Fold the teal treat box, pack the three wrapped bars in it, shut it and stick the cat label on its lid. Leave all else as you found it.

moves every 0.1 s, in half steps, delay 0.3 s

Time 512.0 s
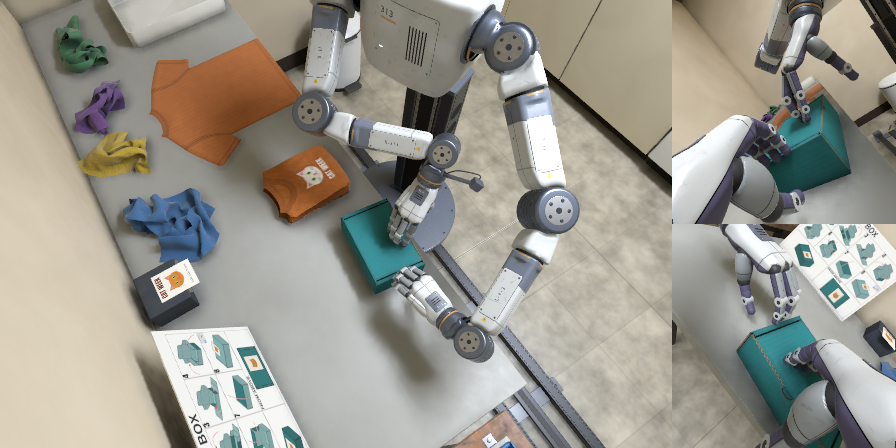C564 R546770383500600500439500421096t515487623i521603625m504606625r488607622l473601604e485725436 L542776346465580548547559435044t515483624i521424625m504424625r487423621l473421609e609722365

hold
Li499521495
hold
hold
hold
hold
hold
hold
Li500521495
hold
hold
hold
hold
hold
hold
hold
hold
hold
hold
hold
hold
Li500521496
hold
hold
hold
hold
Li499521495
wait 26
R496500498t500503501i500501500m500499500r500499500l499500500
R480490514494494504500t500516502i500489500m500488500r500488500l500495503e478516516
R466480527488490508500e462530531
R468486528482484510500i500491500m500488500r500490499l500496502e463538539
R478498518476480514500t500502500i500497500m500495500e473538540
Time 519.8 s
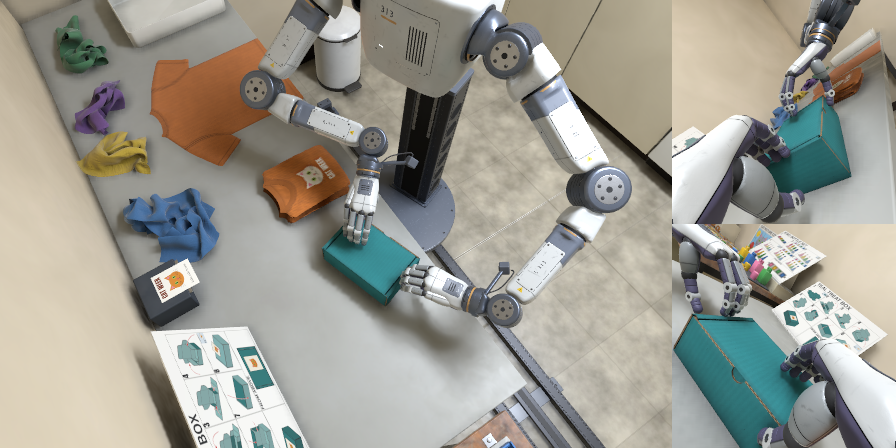C564 R512772381491591459481458411073t515502625i521590626m504590625r488591622l473592608e448729464 L545775348446581525573559466042t515483624i520426625m504424625r487423621l473421609e639716376

R474500474500492500500 L506520510498478496500i500513498
R482498480500494500500t500501500i500496500m500494500r500495500l500493501 L504518508498480496500
R494486496t501502500i500501500m500499500l500495501 L504506504
R504466512t501509501i500498500m500499500r500496500 L504492502
R506442520t502518500i500493500m500497500r500497500l500499500e484474498 L502480500i500512497
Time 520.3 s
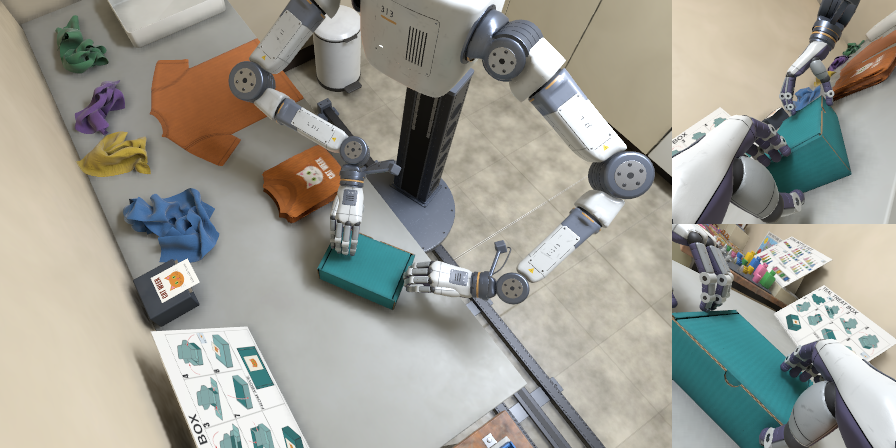C564 R505772374494591458488458410072t513503624i521589626m504590625r488591622l473592608e444724464 L546775349442581512579559484043t515483624i521425626m504424625r487423621l473421609e647711381

R504428518t502521499i500489500m500495500e480464494 L502474500i500507498
R504450512t500502500i500497500m500495500r500495500l500495500 L500480500i500494501
Rt499495500i500498500m500495500 Li500488502
R500500500m500496500 Li500488502
hold
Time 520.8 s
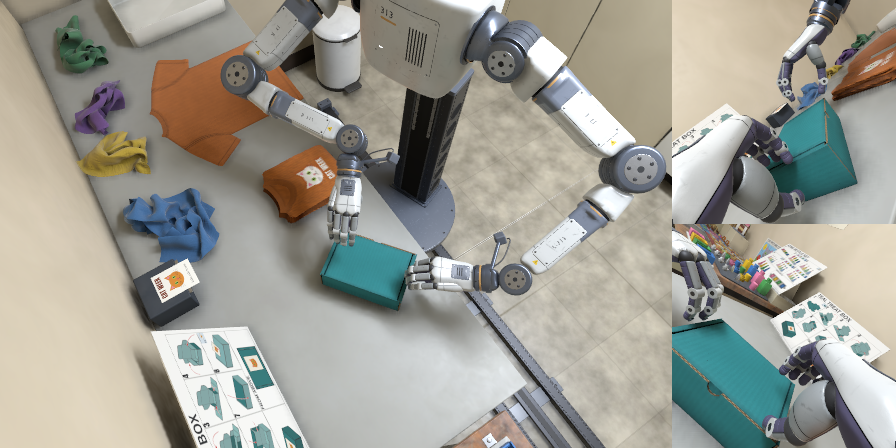C564 R505759377494591458488458410045t516522624i521580626m504584625r488584622l473585609e440719464 L547771350443582510581557486037t515483624i521437623m504424625r487423621l473421609e649706381

Rr500499500
hold
R500500502
R500500504
hold
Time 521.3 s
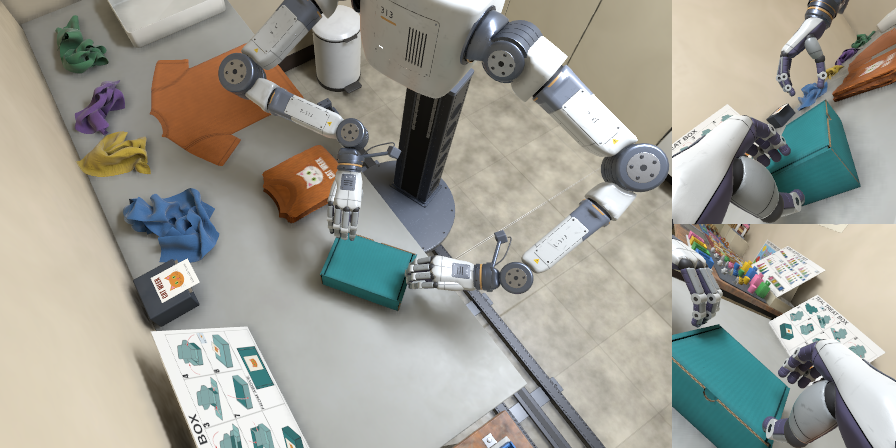C564 R505759377494591458488458410050t515514625i521580626m504580626r488580622l473582609e440719464 L547771350444582510581557486043t515483624i521424625m504424625r487423621l473421609e649706381

hold
L500500500
hold
R484496498496506502500t500511500i500489500m500489500r500489500l500489500 L494496498498502494500t500494500i500505500m500505500r500505500l500504500
R446486493490516508500t500512500i500488500m500488500r500488500l500488500 L482486494494506482500
R416478489484524510500t500512500i500486500m500487500r500487500l500489500 L472476492492510472500t500495500i500505500m500505500r500505500l500504500
R404476489482528512500t500504500i500493500m500494500r500494500e482494524 L468472490492510468500t500496500i500505500m500505500r500505500l500504500
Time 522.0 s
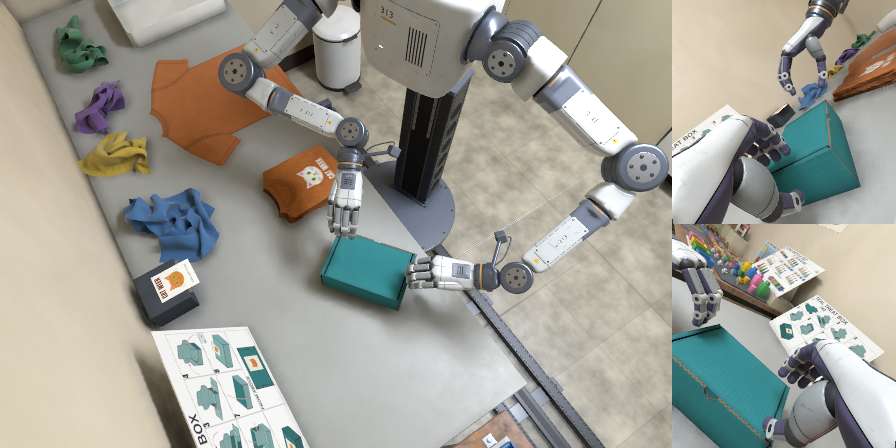C564 R505758378494591458488458410050t515515625i521579626m504579626r488579622l473581609e440719465 L547771350444582510581557486043t515483624i521424625m504424625r487423621l473421609e649706380

R404478489482530512500t500504500i500496500m500496500r500496500l500496500e486494520 L470474488490510468500i500502500m500501500l500505500
R408480487482528514500t500502499i500497499m500499499e490498518 L472474490490510470500t501486497i500507499m500503499
R408484485480528514500t501508498i500495498m500497499e492502518 L472474488490510470500t500496499i500502500m500501500
R408492487480530514500t500502500i500500499m500499500e496504512 L470476490492510468500t501489497i500507498m500504499
R406500487482530512500i500502500 L468476490492510468500t499506502i500498501m500500501
